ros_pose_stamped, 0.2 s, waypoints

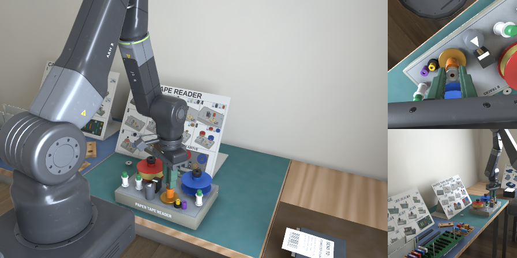R 369 -105 851, -1 0 -100, 50 86 0, 20. Base. Camera -298 -470 1389, 82 36 -43, 42 -91 4
pose: {position: {x: 0.3695, y: -0.1051, z: 0.8511}, orientation: {x: -0.260, y: -0.966, z: 0.000, w: 0.003}}
gripper: {position: 0.0204}
base: {forward: 0.0000, left: 0.0000, turn_left: 0.000}

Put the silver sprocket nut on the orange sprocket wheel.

pose: {position: {x: 0.3690, y: -0.1056, z: 0.8497}, orientation: {x: -0.260, y: -0.966, z: 0.000, w: 0.002}}
gripper: {position: 0.0000}
base: {forward: 0.0000, left: 0.0002, turn_left: 0.000}
